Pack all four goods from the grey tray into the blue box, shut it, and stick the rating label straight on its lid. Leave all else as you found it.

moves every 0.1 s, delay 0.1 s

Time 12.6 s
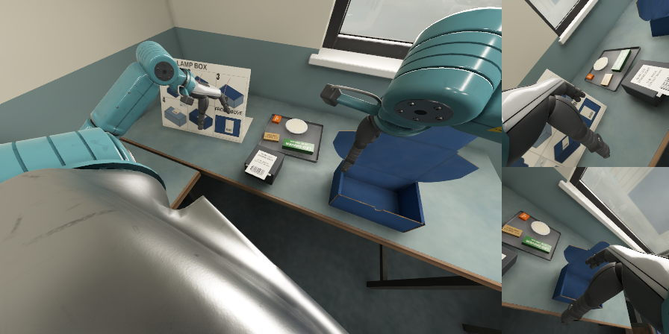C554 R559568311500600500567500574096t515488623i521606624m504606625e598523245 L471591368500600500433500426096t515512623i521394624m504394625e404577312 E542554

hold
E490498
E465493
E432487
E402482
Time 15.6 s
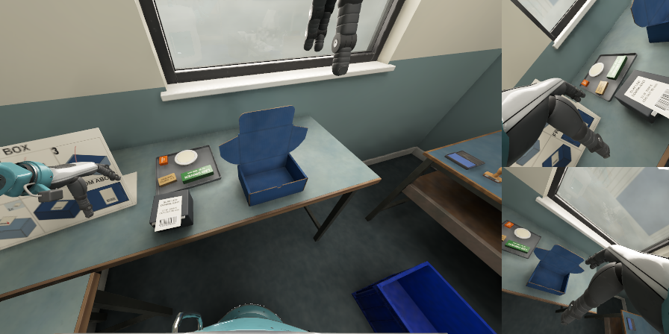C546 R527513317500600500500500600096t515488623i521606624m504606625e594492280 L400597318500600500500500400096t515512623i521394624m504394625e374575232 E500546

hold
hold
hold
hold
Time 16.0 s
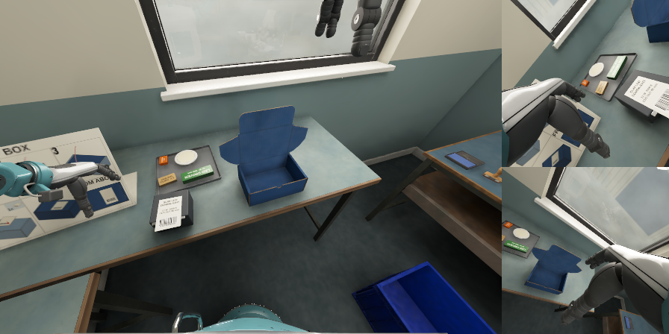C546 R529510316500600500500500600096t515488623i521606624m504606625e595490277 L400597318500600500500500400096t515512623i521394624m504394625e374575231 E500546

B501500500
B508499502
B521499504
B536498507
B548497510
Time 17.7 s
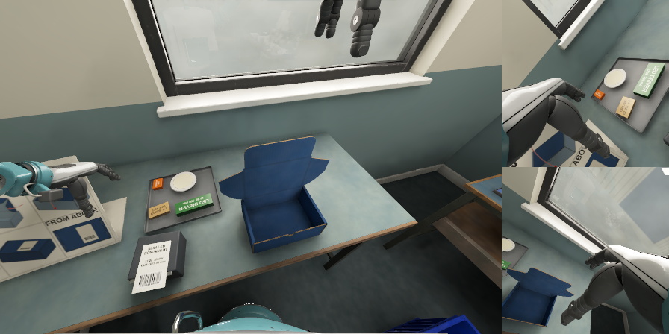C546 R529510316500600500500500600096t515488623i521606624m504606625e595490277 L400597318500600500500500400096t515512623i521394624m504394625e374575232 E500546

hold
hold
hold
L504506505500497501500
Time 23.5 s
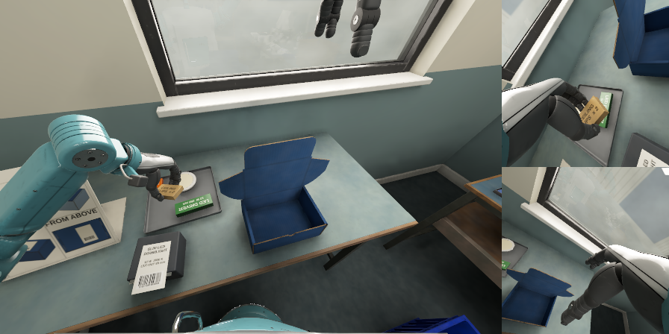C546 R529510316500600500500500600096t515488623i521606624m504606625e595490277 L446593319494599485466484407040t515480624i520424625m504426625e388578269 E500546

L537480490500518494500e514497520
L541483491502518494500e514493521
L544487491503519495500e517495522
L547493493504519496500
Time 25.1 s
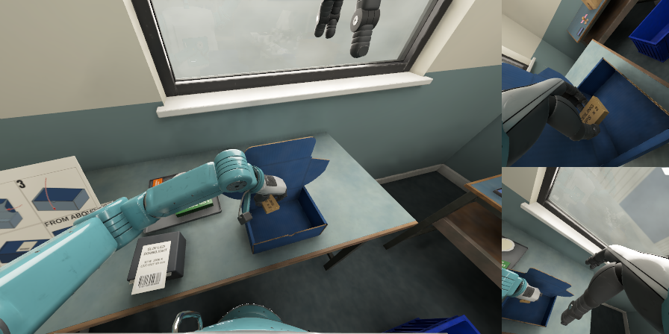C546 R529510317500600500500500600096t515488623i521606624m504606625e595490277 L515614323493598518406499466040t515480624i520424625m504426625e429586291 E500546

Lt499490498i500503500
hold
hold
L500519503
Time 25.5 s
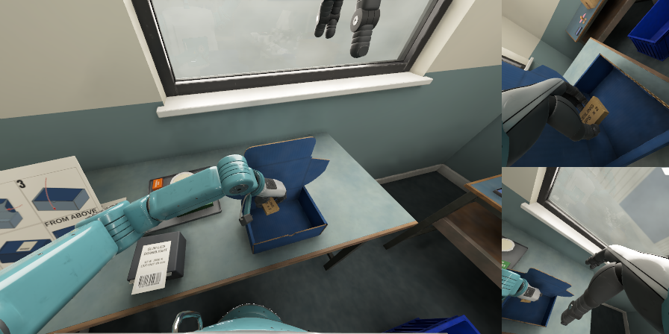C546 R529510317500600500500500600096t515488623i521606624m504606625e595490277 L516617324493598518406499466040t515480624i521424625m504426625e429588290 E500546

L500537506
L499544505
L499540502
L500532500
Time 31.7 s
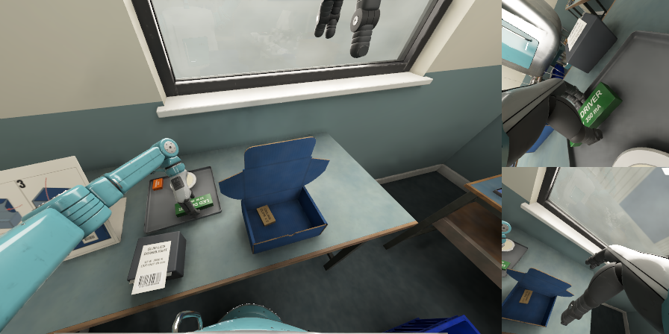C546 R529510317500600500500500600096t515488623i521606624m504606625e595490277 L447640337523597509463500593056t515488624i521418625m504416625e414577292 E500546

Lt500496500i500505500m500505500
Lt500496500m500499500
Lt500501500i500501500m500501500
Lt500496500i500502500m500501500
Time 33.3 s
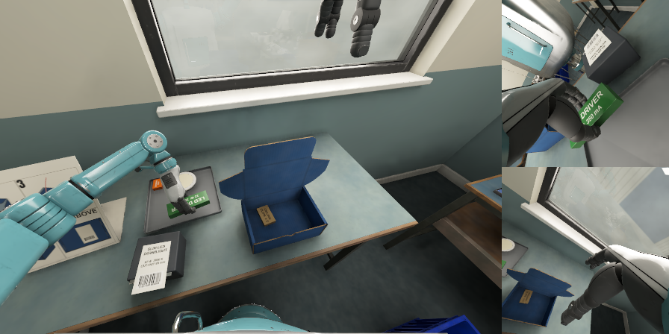C546 R529510316500600500500500600096t515488623i521606624m504606625e595490277 L448624327521597510454501589043t515483624i521425625m504425625e401575285 E500546

L516459467497484500500
L520460469497483500500i500506499e480490485
L526462473497482500500e486489491
L530464477497481500500
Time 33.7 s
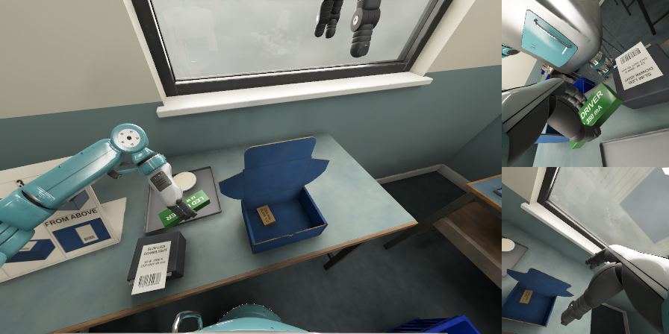C546 R529510317500600500500500600096t515488623i521606624m504606625e595490277 L455607313517598512434502575043t516483624i521425625m504425625e389572276 E500546

L535467481498481500500
L538470486499481501500
L542474491499482500500
L545479494499482500500
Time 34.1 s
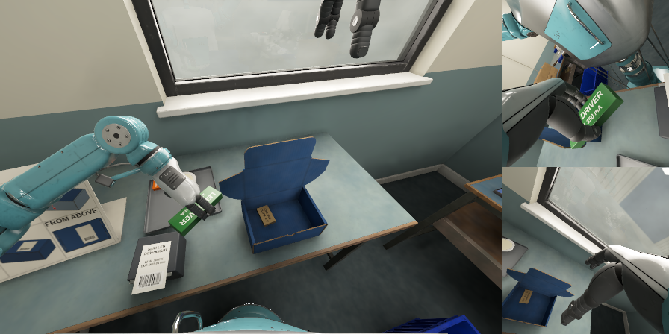C546 R529510317500600500500500600096t515488623i521606624m504606625e595490277 L470594306512598514416502554043t516483624i521425625m504425625e389569278 E500546

L546484498499481501500
L547488502500481501500
L549493505501481500500
L550498507501481500500
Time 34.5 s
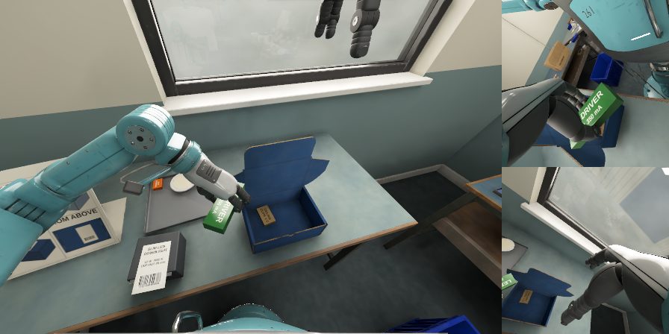C546 R529510317500600500500500600096t515488623i521606624m504606625e595490277 L490587306506598516404501529043t516483624i521425625m504425625e400568288 E500546

L550503510501481500500
L549508512502482500500
L549514514503482501500
L548519515503482501500
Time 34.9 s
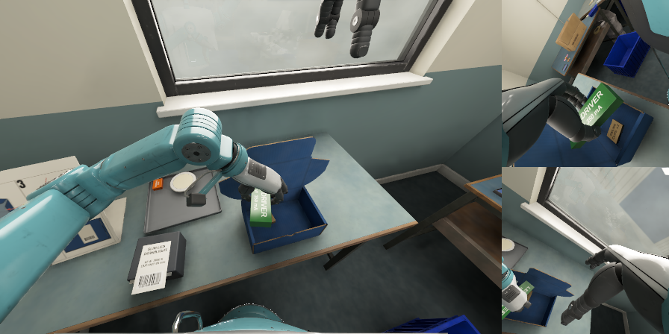C546 R529510317500600500500500600096t515488623i521606624m504606625e595490277 L511589310500598519400500502043t516483624i521425625m504425625e418569298 E500546

L546525515502483500500t500491499m500503500
L542530515502484500500
L535534515503486500500
L528536514503489500500
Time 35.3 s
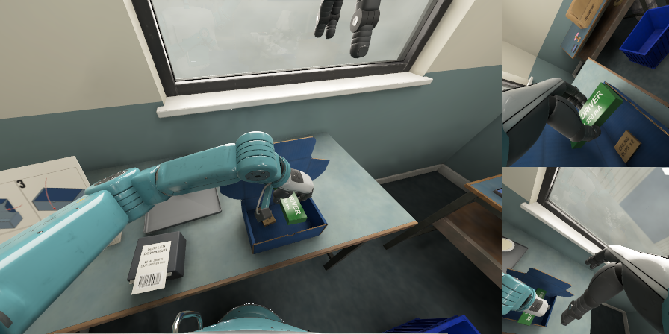C546 R529510317500600500500500600096t515488623i521606624m504606625e595490277 L530600316494597522402499478044t515483624i521425625m504425625e438573300 E500546

L518535512502493500500i499505499
L510530509t500492499
L503519506500499499500
hold
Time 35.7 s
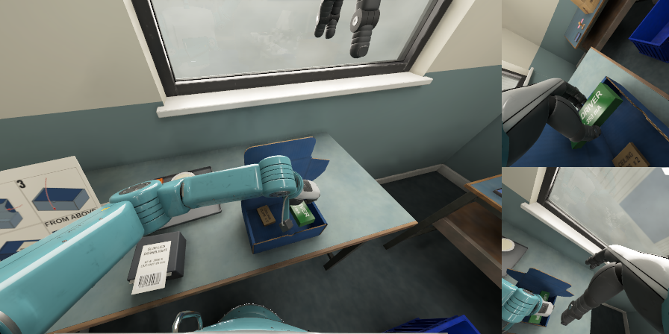C546 R529510317500600500500500600096t515488623i521606624m504606625e595490277 L537613321492597523405500470044t515483624i521425625m504425626e446578297 E500546

hold
hold
L498509504500499500500
L497519507
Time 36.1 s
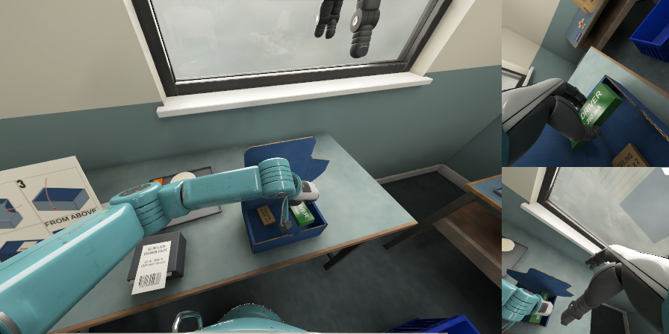C546 R529510317500600500500500600096t515488623i521606624m504606625e595490277 L537614321493597523405501470044t515483624i520425625m504425626e446579296 E500546

L497529506
L499534502
L500536500
L500534500e501510493
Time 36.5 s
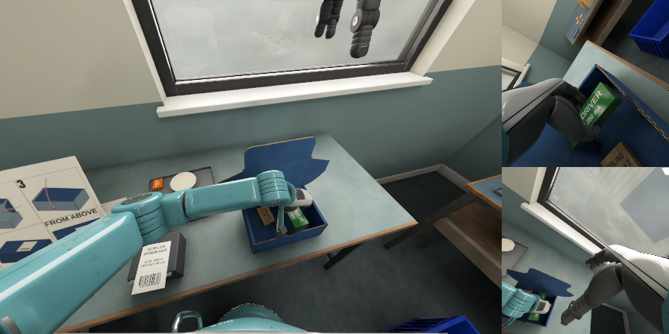C546 R529510317500600500500500600096t515488623i521606624m504606625e595490277 L536627323493597523405500469044t515483624i520425625m504425626e445584294 E500546

L500529500
L500523500
L500515499
L500509499t499493500i500504500m500502500
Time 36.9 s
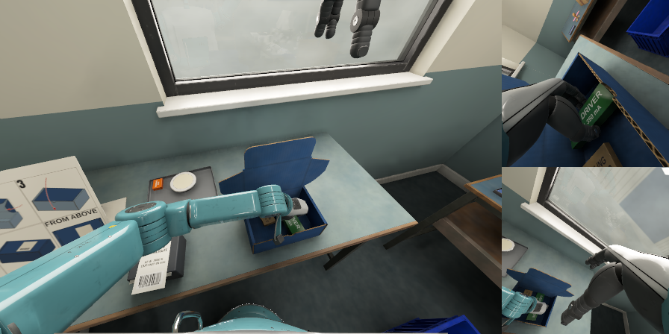C546 R529510317500600500500500600096t515488623i521606624m504606625e595490277 L536639323493597523405500469044t515483624i520425625m504425626e446588291 E500546

Lt500498500i500501500m500501500
L500501500t500501500i500499500m500499500
Li500499500m500499500
Lt500502500i500498500m500498500
Lt500502500i500497500m500497500
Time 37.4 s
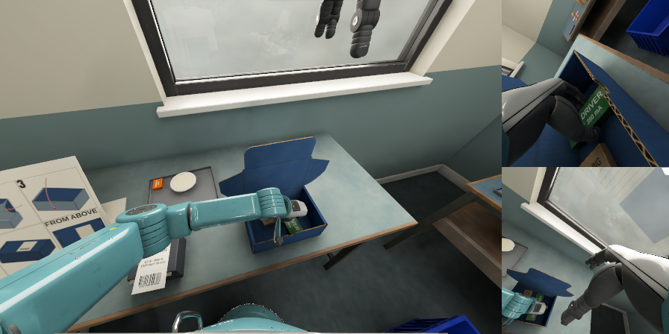C546 R529510317500600500500500600096t515488623i521606624m504606625e595490277 L536640323493597523405500469047t515485624i521423625m504423626e446589290 E500546

Lt500505500i500494500m500493500
hold
Li500496500
hold
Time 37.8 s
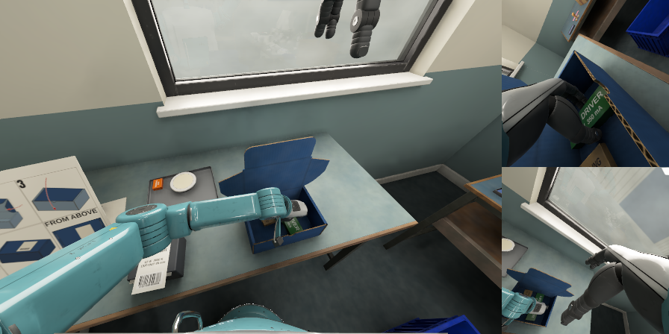C546 R529510317500600500500500600096t515488623i521606624m504606625e595490277 L536640323493597523405500469057t515489624i521418625m504417626e446589290 E500546

hold
hold
L499482499
L497463497500499500500
L494452495498497500500
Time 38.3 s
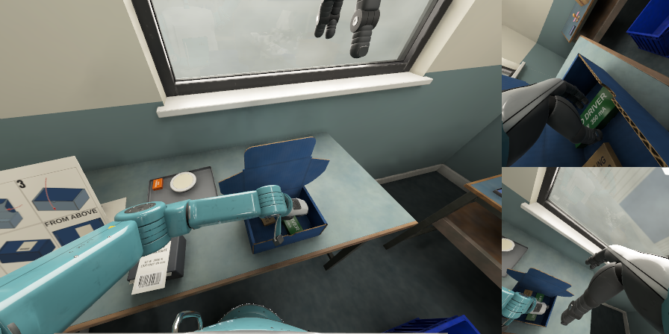C546 R529510317500600500500500600096t515488623i521606624m504606625e595490277 L536635323493597523405501469059t515490624i521417625m504416626e445588290 E500546

L491449493497496500500
L487447491497495499500
L484448490496494499500e489481512
L480450490496494499500
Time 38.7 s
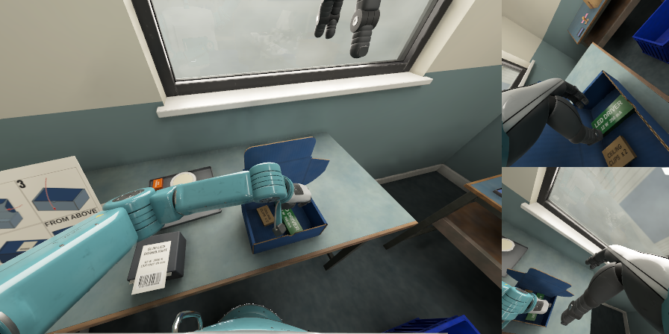C546 R529510317500600500500500600096t515488623i521606624m504606625e595490277 L531613319493598519407501463059t515490624i521417625m504416626e442582295 E500546

L477452490496493500500
L472454491496492500500
L469456492495492499500i500499500
L465459493495491499500
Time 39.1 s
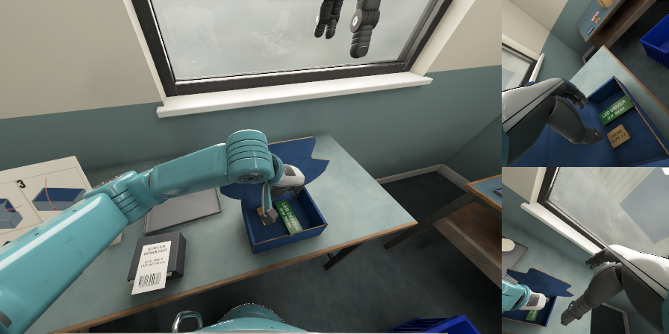C546 R529510317500600500500500600096t515488623i521606624m504606625e595490277 L520593315493599513412499453059t515490624i521417625m504416626e437574299 E500546

L462461495496490500500t500501500m500499499
L458465498496489501500e476480504
L455469500496488500500i500499500m500499500e464471503
L452474503496488500500e454464498
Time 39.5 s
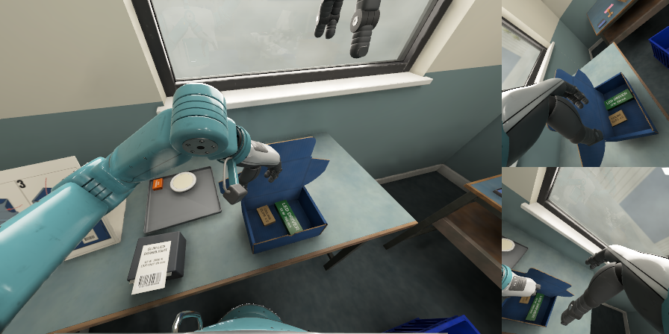C546 R529510317500600500500500600096t515488623i521606624m504606625e595490277 L504577313492600506419497441060t515491624i521416625m504416625e427567301 E500546

L450478506496487500500t500501500m500499500e454471492
L448483509497485500500e457482485
L448489511498485500500i500499500e456483480
L447495514498484500500e455485475
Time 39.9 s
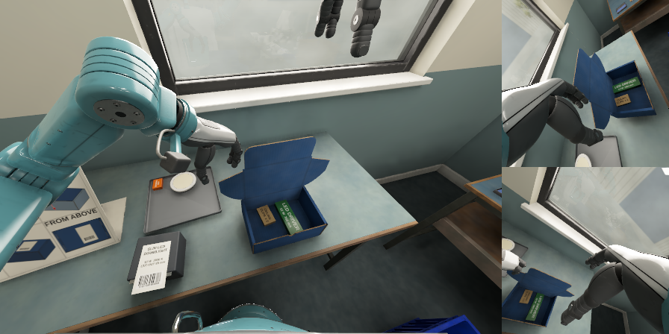C546 R529510316500600500500500600096t515488623i521606624m504606625e595490277 L482568315492600500433495426062t515492624i521415625m504415625e408556298 E500546

L447499516499483500500t500501500m500499500
L448504518499483500500
L450508520500482500500t500501500i500499500
L451512521500482500500
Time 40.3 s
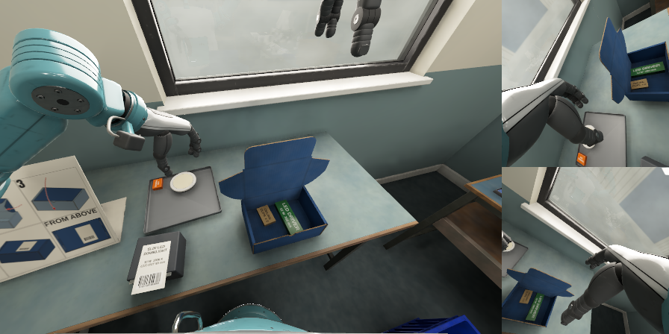C546 R529510316500600500500500600096t515488623i521606624m504606625e595490277 L460568322493600497453494412063t515492624i521415625m504414625e391552286 E500546

L452515522501481500500t500501500m500499500
L454519524501481500500
L456522525502481500500t500501500i500499500
L458525525502482500500
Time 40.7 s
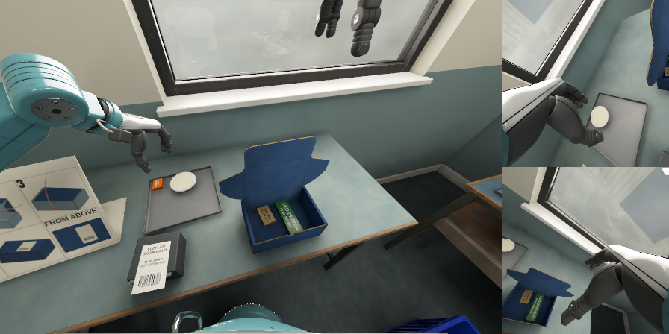C546 R529510316500600500500500600096t515488623i521606624m504606625e595490277 L439575332495600496480495402064t515493624i521414625m504413625e381554274 E500546

L460527525502482499500
L462530525502482499500
L464533525502483499500
L467535526502484499500
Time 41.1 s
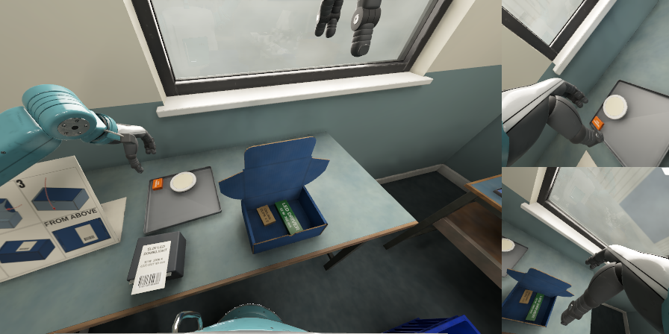C546 R529510316500600500500500600096t515488623i521606624m504606625e595490277 L422588343498600497506497400065t515493624i521413625m504413625e377557268 E500546

L470537526502486499500
L473540525502488499500e505511502
L476543524502491499500e506512503
L481544522502495500500
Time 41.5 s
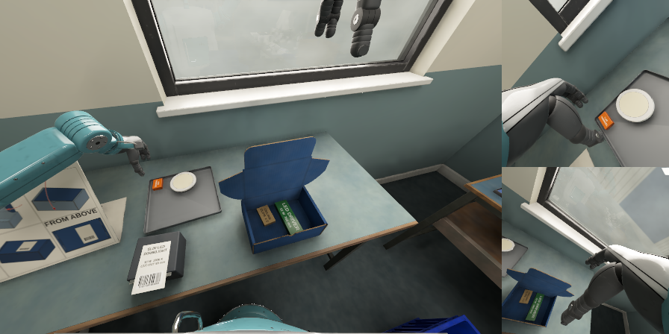C546 R529510316500600500500500600096t515488623i521606624m504606625e595490277 L409604353500600499526499403065t515493624i521413625m504413625e378562267 E500546

L485544519
L490540514
L495533509
L499519505
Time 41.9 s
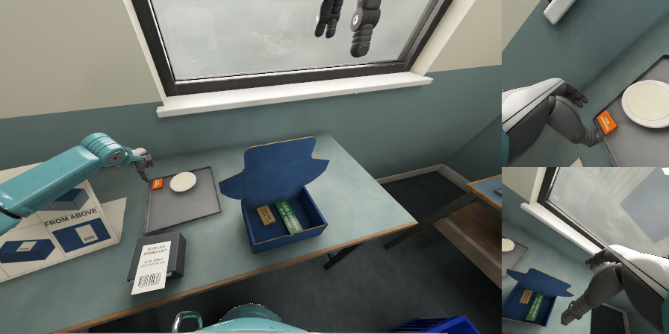C546 R529510316500600500500500600096t515488623i521606624m504606625e595490277 L403622360500600500529500404065t515493624i521413625m504413625e382568269 E500546

hold
L501500500
hold
hold
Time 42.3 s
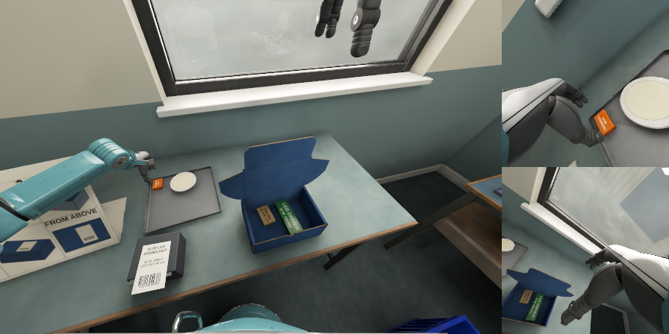C546 R529510316500600500500500600096t515488623i521606624m504606625e595490277 L403625361500600500528500404065t515493624i521413625m504413625e383570270 E500546

hold
L500511500
L500522500
L501526500
L501523500
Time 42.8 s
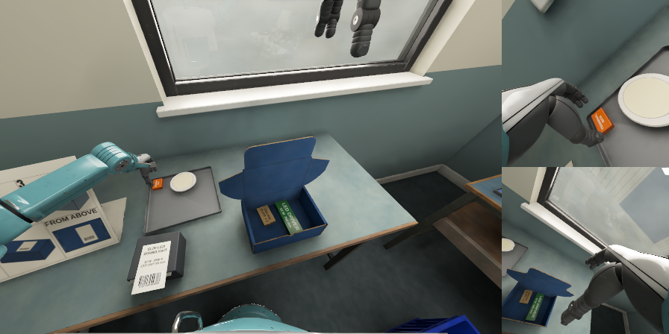C546 R529510316500600500500500600096t515488623i521606624m504606625e595490277 L403629361500600500528500404065t515493624i521413625m504413625e384572270 E500546

L500518500
L500513499
L500507500
hold
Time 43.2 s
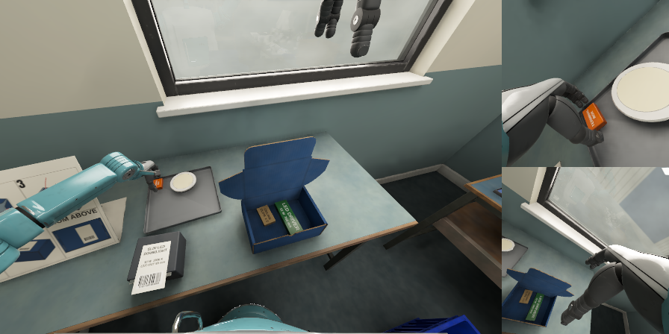C546 R529510316500600500500500600096t515488623i521606624m504606625e595490277 L403637361500600500528500404065t515493624i521413625m504413625e386575270 E500546

L500500500
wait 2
L500500497
L502500494m501499501
L503500491
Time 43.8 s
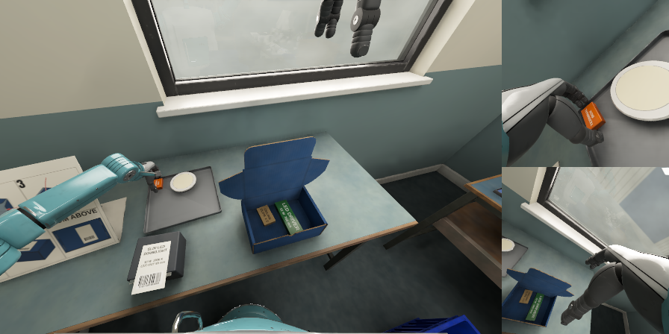C546 R529510316500600500500500600096t515488623i521606624m504606625e595490277 L403638361500600500528500404065t515493624i521413625m504413625e386575269 E500546

L503500489
L503500489
L503500490m500501499
hold
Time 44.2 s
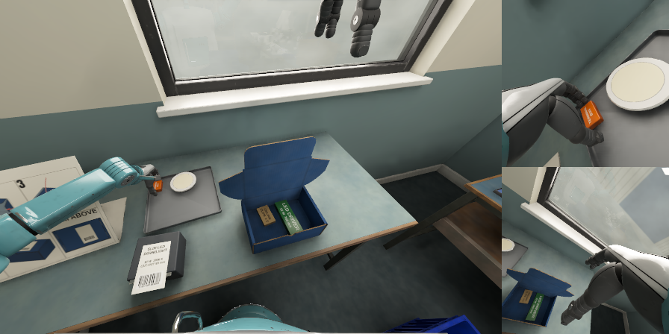C546 R529510316500600500500500600096t515488623i521606624m504606625e595490277 L405638357500600500528500404066t515493624i521413625m505412626e384575266 E500546

L500500500
L499500505
L498501507e502498506
hold
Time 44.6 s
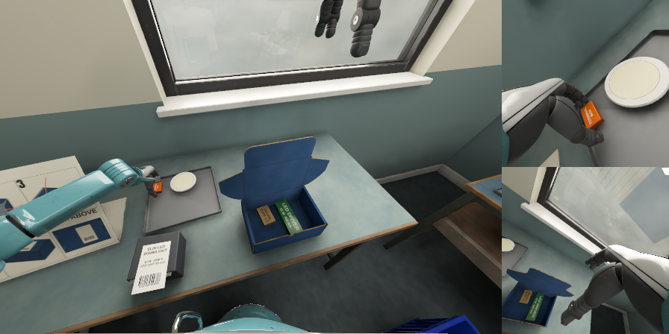C546 R529510317500600500500500600096t515488623i521606624m504606625e595490277 L405638356500600500528500404065t515493624i521413625m505413625e384575266 E500546

hold
L500500500
hold
Lt500499500i500501500
L499502501m499501500
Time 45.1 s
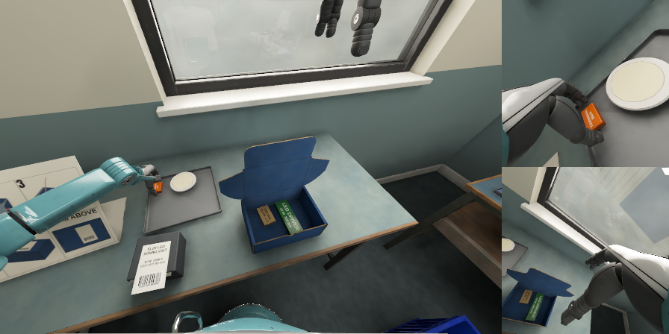C546 R529510316500600500500500600096t515488623i521606624m504606625e595490277 L404638357500600500528500404065t515493624i521413625m505413625e384574267 E500546

L498504502500501500500
L499506501
L500506501500501500500
hold
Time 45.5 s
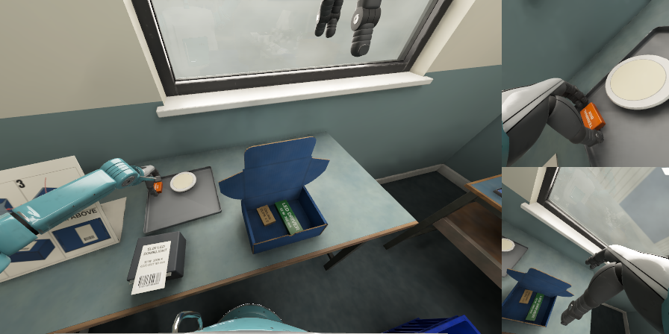C546 R529510316500600500500500600096t515488623i521606624m504606625e595490277 L404640358500600500527500404064t515493624i521414625m504414625e384575267 E500546

hold
hold
Lt500494500i500506500m500505500
Lt500490500i500510500m500510500
Lt500496500i500503500m500501500
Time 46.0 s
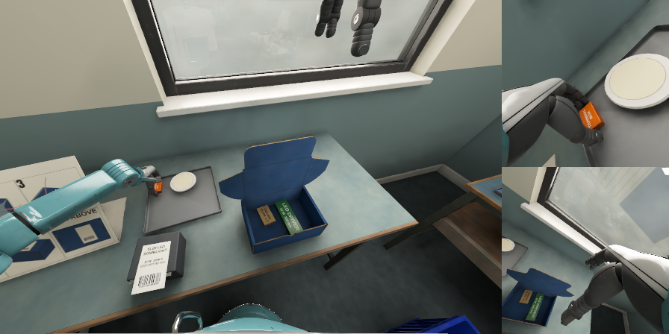C546 R529510316500600500500500600096t515488623i521606624m504606625e595490277 L404640358500600500527500404058t515490624i521417625m504416625e385575267 E500546

Li500501500m500501500
Lt500497500i500503500m500504500
Lm500505500
Lt500496500m500504500
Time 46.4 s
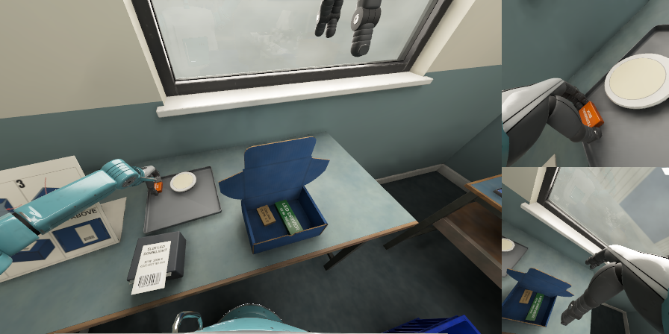C546 R529510316500600500500500600096t515488623i521606624m504606625e595490277 L404640358500600500527500404049t515486624i521422625m504421625e385575267 E500546

Lm500499500
Lt500493499i500504500m500501500
Lt501489498i500506499
Lm501503499
Lt501490499i500508499m501505499
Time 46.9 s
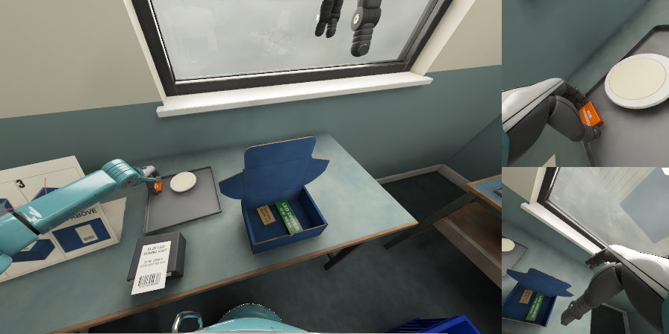C546 R529510316500600500500500600096t515488623i521606624m504606625e595490277 L404640358500600500527500404046t515484624i521423625m504422625e385575267 E500546

hold
hold
L504487497499501500500t501489499
L509472493499503500500
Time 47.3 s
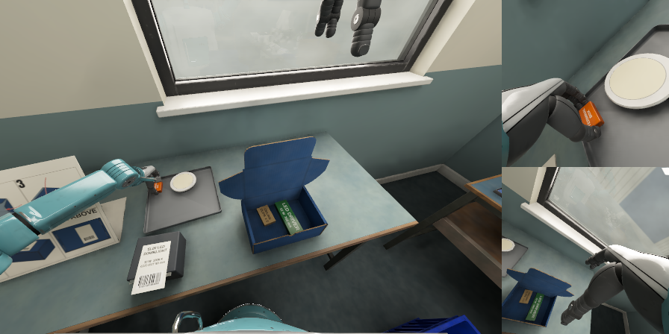C546 R529510316500600500500500600096t515488623i521606624m504606625e595490277 L404640358500600500527500404046t515484624i521424625m504423625e385575267 E500546

L517462489498506500500
L523460484496510500500t501490499i500506500m500503500
L528460481494513500500t501491499
L530461479493514500500i500505499
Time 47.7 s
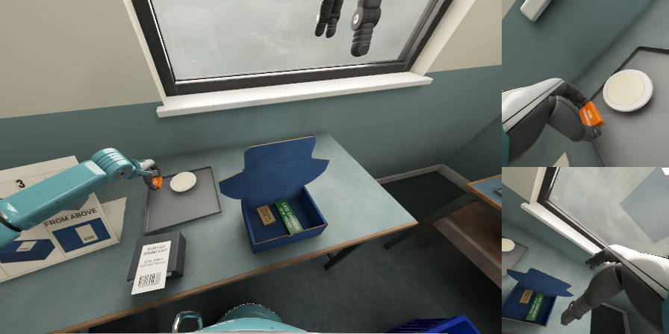C546 R529510316500600500500500600096t515488623i521606624m504606625e595490277 L410626353499600497519497402046t515484624i521423626m504423625e381570266 E500546

L532463477493515500500t500493499
L534465476493516500500i500504499m500502499
L536467475493517499500t500494499e500487508
L537469475494517498500t501492499
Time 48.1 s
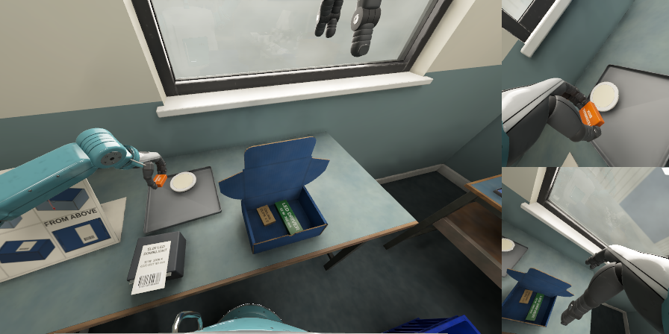C546 R529510316500600500500500600096t515488623i521606624m504606625e595490277 L424610343497599488497488401046t515484624i521423625m504423625e379564267 E500546

L538471475494517498500t501491499i499506499m500503499
L540473475494517498500t501489499i499507499m500504499
L542476475495517497500
L543479474496516497500
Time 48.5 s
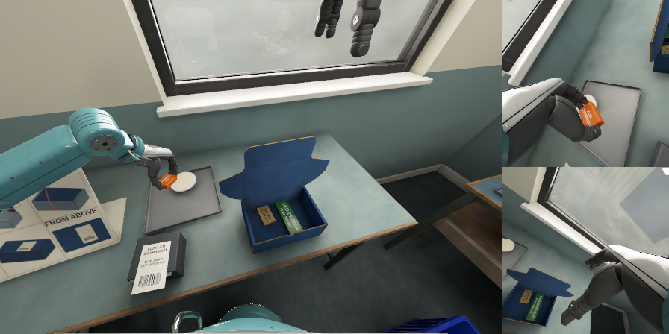C546 R529510316500600500500500600096t515488623i521606624m504606625e595490277 L440598332495598481472481406046t515484624i521423625m504423625e381561272 E500546

L544482474498515497500
L546485475499514497500
L547489476500514496500
L548492477501513496500t501490499
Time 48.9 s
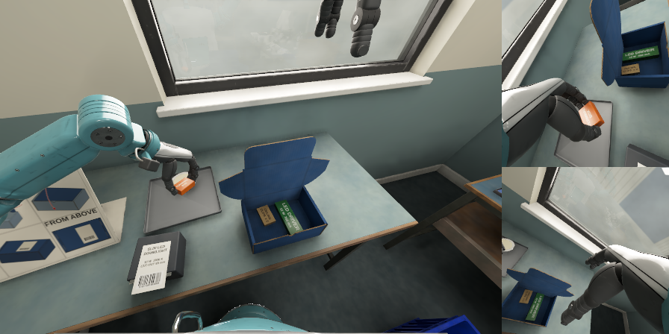C546 R529510316500600500500500600096t515488623i521606624m504606625e595490277 L459590321495598479451479415046t515484624i521423625m504423625e387561280 E500546

L549497478502512496500i500506500
L550501480503512497500t501491499
L551506483504511497500i500506499m500503500
L551510485505510496500e535511517
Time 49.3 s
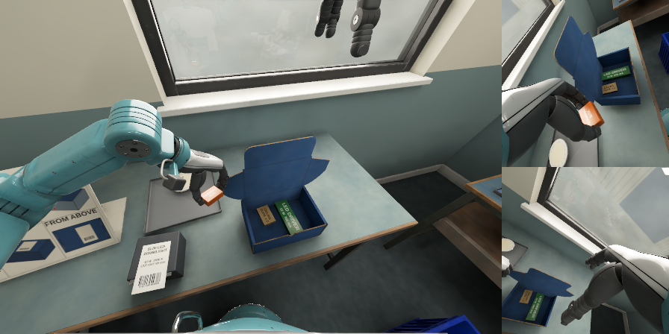C546 R529510316500600500500500600096t515488623i521606624m504606625e595490277 L480589312496598483435484426046t516484624i521423626m504423625e399565289 E500546

L549516487505509497500t500492499i500505499e535512514
L548520490505508497500
L546526493506507497500
L543530496506507498500
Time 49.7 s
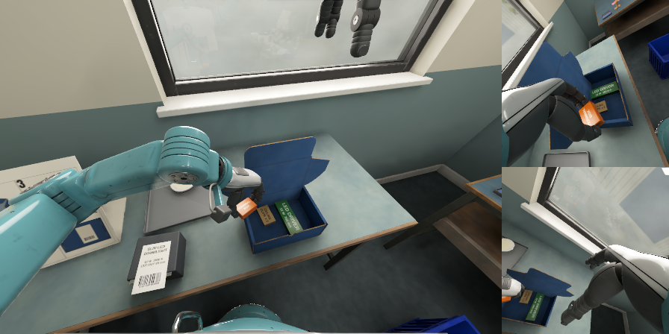C546 R529510317500600500500500600096t515488623i521606624m504606625e595490277 L501595306498600491425492434046t516484624i521423625m504423625e415570296 E500546

L537534500505506498500
L530536504504505498500
L519534506503503499500
L510529506502502500500
